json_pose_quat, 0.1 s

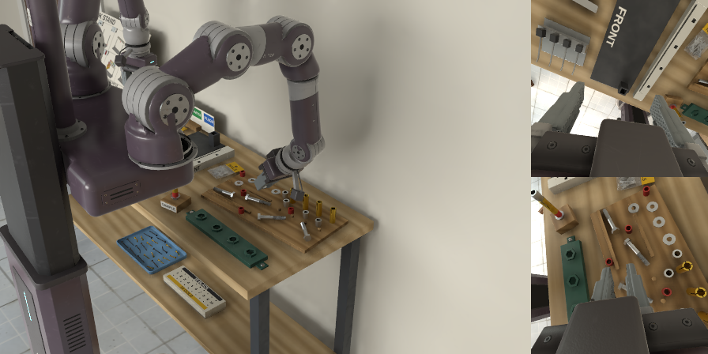R 422 -23 867, -7 66 -75, 100 0 -10, 20. L 320 423 982, 0 0 -100, 34 -94 0, 94. Base. Camera -435 -1180 1749, 51 69 -52, 80 -60 0
{"right": {"position": [0.422, -0.023, 0.867], "rotation": [0.280, -0.674, -0.649, -0.217], "gripper": 0.020}, "left": {"position": [0.320, 0.423, 0.982], "rotation": [0.001, 0.985, 0.170, -0.001], "gripper": 0.094}, "base": [0.000, 0.000, 0.000]}

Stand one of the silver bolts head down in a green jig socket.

{"right": {"position": [0.428, -0.008, 0.854], "rotation": [0.303, -0.613, -0.700, -0.204]}, "left": {"position": [0.320, 0.423, 0.981]}}
